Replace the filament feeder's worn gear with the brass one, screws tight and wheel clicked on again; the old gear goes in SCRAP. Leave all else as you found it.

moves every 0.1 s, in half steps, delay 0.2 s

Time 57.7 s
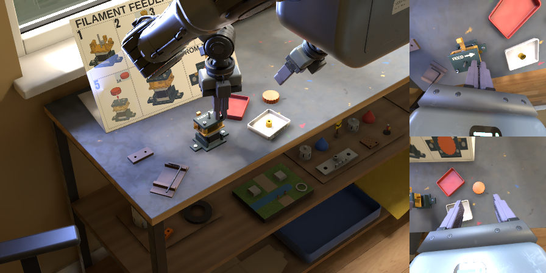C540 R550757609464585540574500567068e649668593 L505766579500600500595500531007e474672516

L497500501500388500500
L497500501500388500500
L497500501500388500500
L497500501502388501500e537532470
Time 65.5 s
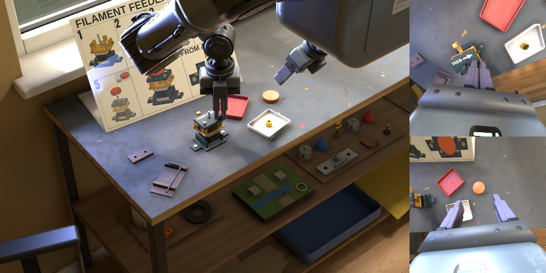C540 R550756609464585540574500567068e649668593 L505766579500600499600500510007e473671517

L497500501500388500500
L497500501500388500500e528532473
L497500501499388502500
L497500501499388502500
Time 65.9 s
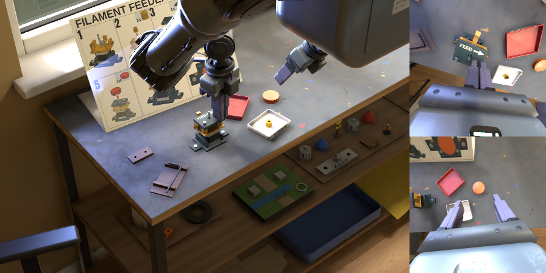C540 R550757609464585540574500567068e649668593 L506765579501600500557500582007e477677512

L497500501500388500500
L497500501500388500500
L497500501499388502500
L497500501499388502500
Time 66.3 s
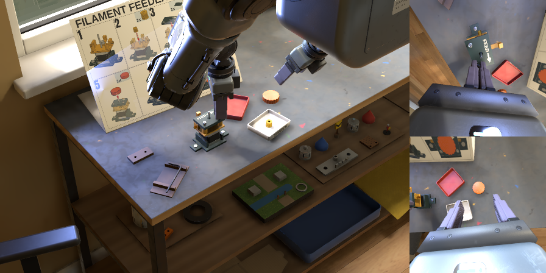C540 R550756609464585540574500567068e649668593 L506765579501600500474500597007e484683507

L497500501500388500500
L498500499500388500500
L498500499500388500500
L498500499500388500500
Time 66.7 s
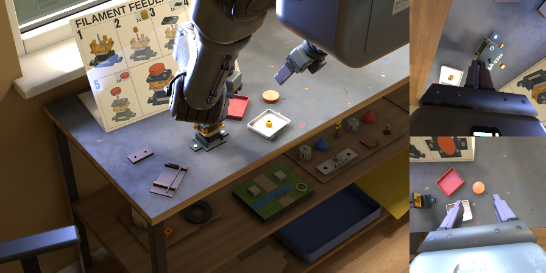C540 R550757609465585540574500567068e649668593 L505765579500600500410500543007e494689500

L498500499500388500500
L498500499500388500500
L498500499500390500500
L498500499500390500500
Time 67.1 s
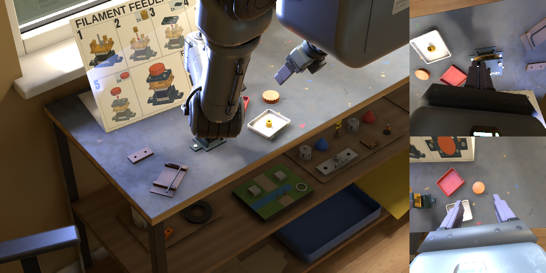C540 R550757609465585540574500567068e649668593 L505765579500600500409500459007e502693494

L500500500500388500500
L500500500500388500500
L500500500500390500500
L500500500500394500510
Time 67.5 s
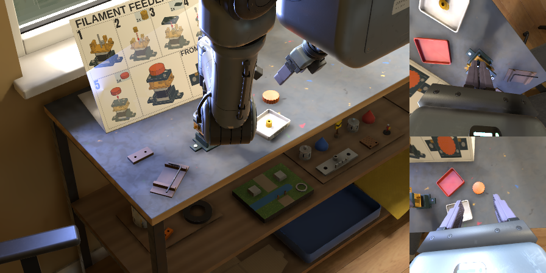C540 R550756609464585540574500567068e649668593 L505765579500600500472500404007e507694491

L500500500502424501507
L499500502502460501500
L499500502500484500500
hold
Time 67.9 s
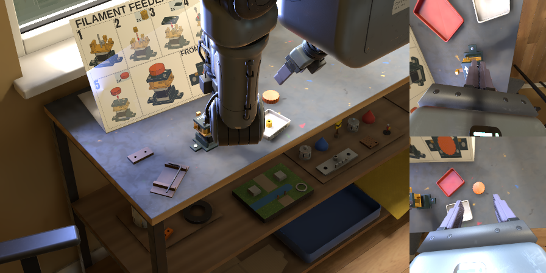C540 R550756609464585540574500567068e649668593 L505765579500600500538500407007e511694490

L500500500500500500500
hold
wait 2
L500500500500524500500
L500500500500552500500
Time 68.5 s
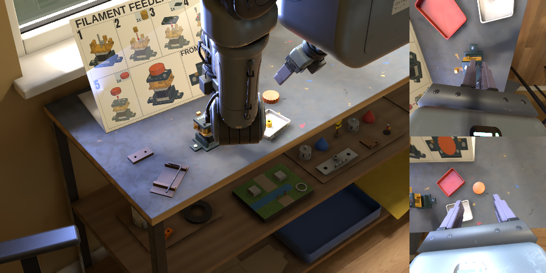C540 R550756609464585540574500567068e649668593 L505765579500600500542500409014e512694491

L500498500500580500500
L500500500500602500500
L500500500500610500500
L500500500500610500500
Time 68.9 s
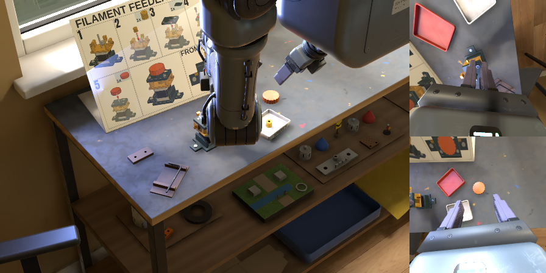C540 R550756609464585540574500567068e649668593 L505765579500600500496500400014e510694490

L500500500500612500500e475494513
L500500500500612500500
L499500502498612499500
L502500501498612499500
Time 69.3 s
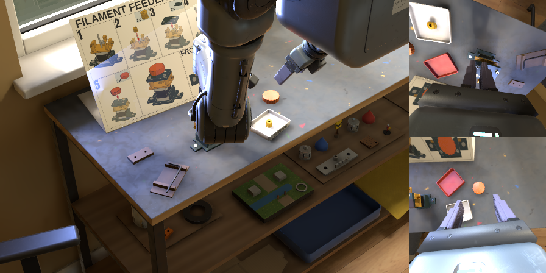C540 R550756609464585540574500567068e649668593 L505765579499600500421500438014e505694491

L500498500501610498500
L498500499500610500500
L500500500500612500500
L502500501498612499500
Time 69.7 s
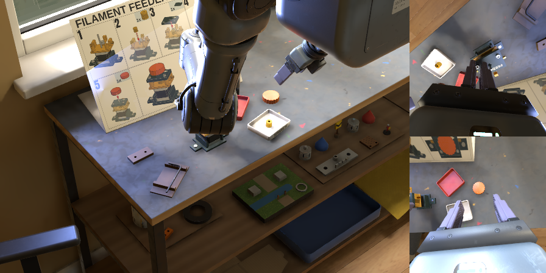C540 R550757609464585540574500567068e649668593 L505765579500600501402500520014e499692495

L500500500498610499500
L499500502498610499500
L500500500500612500500
L500500500500612500500
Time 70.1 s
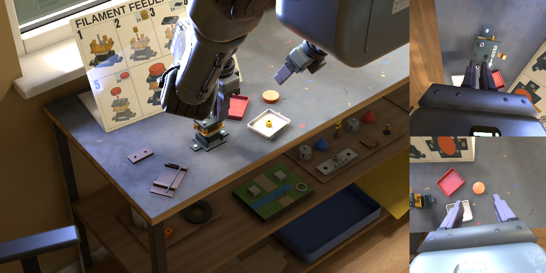C540 R550756609464585540574500567068e649668593 L505765579500600500451500587014e490687502

L500500500498612499500
L500498500498612499500
L500498500500612500500
L500500500501610498500
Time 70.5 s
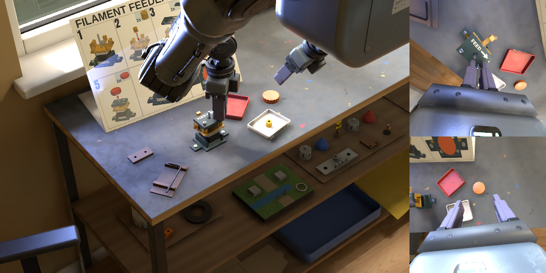C540 R550756609464585540574500567068e649668593 L505765579500600500535500594014e481681509

L500500500501610498500
L500500500500612500500
L500500500500614500500
L500500500500612500500
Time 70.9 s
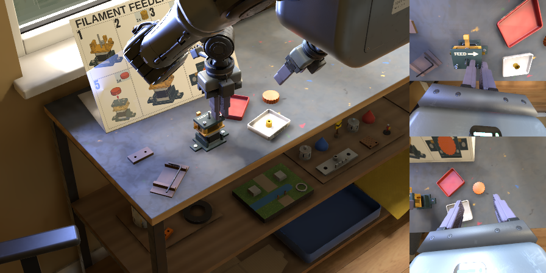C540 R550756609464585540574500567068e649668593 L505765579500600500594500535014e475674514

L500498500500612500500
L502498501500612500500e491474522
L499500502500612500500
L500500500500612500500
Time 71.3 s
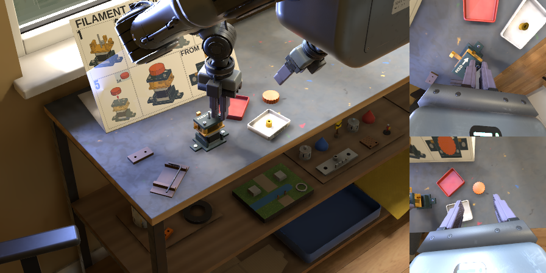C540 R550756609464585540574500567068e649668593 L505765579500600500587500451014e471667520

L500498500500612500500
L502500501500606500486
L500500500500576500500
L500500500498542499500
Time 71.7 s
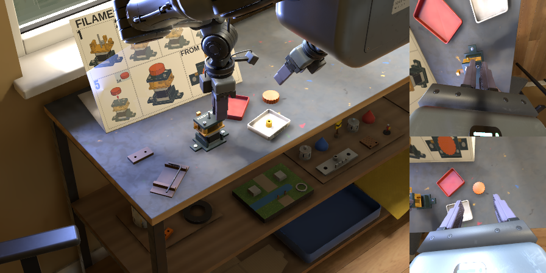C540 R550756609464585540574500567068e649668593 L505765579500600500520501402014e469661525

L500500500498518499500
hold
hold
hold
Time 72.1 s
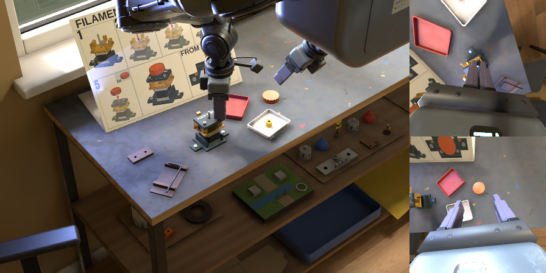C540 R550756609464585540574500567068e649668593 L505765579500600500491500400007e469657528

hold
L500498500500476500500
L500498500500448500500
L500498500500420500500e503528478
L500498500500400500500
L499498502500390500500
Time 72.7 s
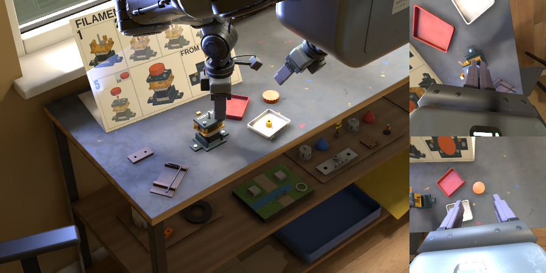C540 R550757609464585540574500567068e649668593 L505765579500600500510500401007e469659527

L499498502500388500500
L499498502500388500500
L499498502502388501500
L499498502502388501500
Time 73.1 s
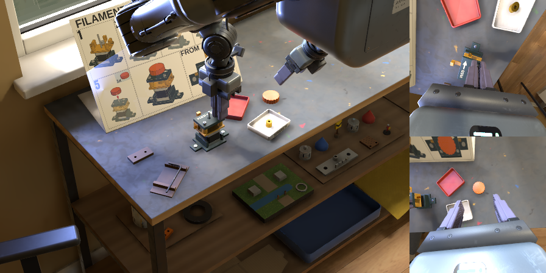C540 R550757609464585540574500567068e649668593 L505765579500600499579500439007e471666521

L499498502500386500500
L499498502500386500500
L499498502500388500500e521532473
L499498502500388500500
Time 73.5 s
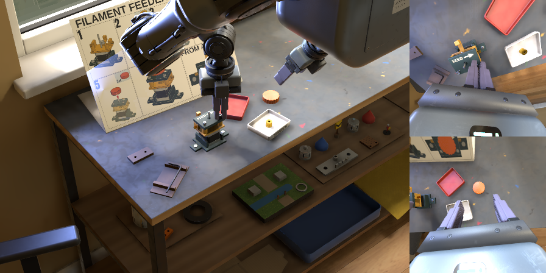C540 R550757609464585540574500567068e649668593 L505765579500600500598500521007e474672516

L497498501500388500500
L497496501500388500500
L497496501500388500500
L497496501500388500500
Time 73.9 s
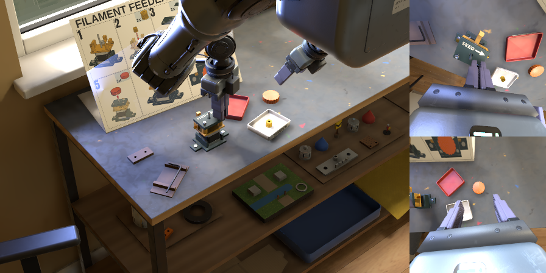C540 R550756609464585540574500567068e649668593 L505765579500600500548500588007e479678511

L497496501499388502500e541530472
L497496501499388502500
L497496501500388500500
L497496501500388500500
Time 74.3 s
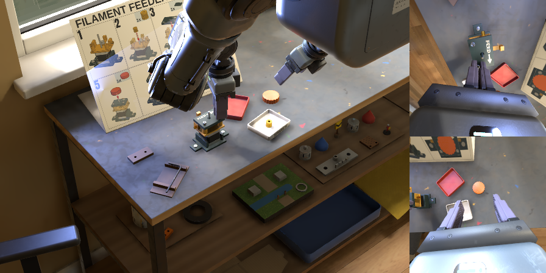C540 R550757609464585540574500567068e649668593 L505765579500600500464500593007e486685505

L498496499500390500500
L498496499500388500500
L498496499500388500500
L498496499500388500500
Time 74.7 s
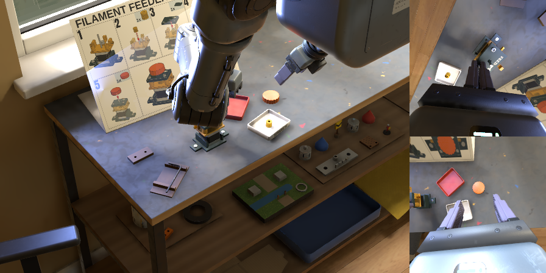C540 R550756609465585540574500567068e649668593 L505765579500600500406500533007e496690498

L498496499500388500500
L498496499500390500500
L500498500500390500500
L500500500500388500500
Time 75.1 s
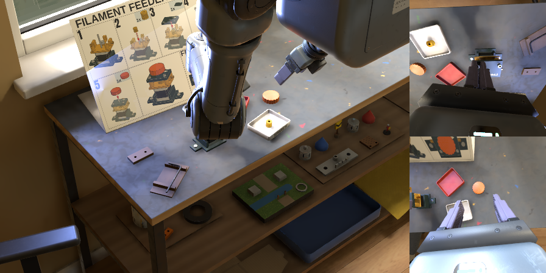C540 R550756609464585540574500567068e649668593 L505765579500600500414500449007e503693493

L500500500499388502500
L499500502501390503500
L502500501501396503500
R500500500 L500498500500424500500
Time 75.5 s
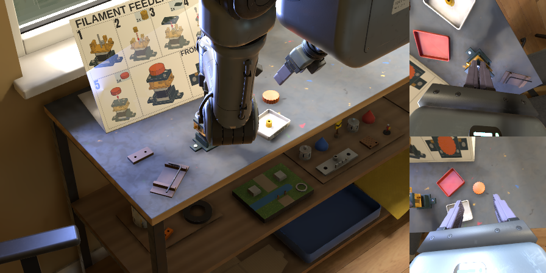C540 R550757609464585540574500567068e649668593 L505765579501600500483500402007e509694490

L500498500500458500500
L499500502499482502500
hold
L500500500
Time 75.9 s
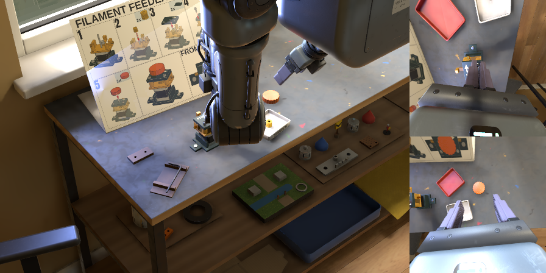C540 R550757609464585540574500567068e649668593 L505764579500600500540500408007e512694491

hold
hold
hold
L500502500
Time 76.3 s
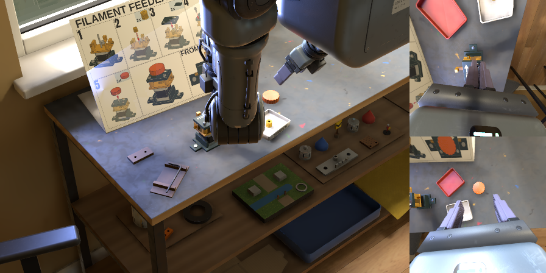C540 R550757609464585540574500567068e649668593 L505765579500600500542500409007e511694491

L500504500500500500510
L499502502500500500506
hold
hold
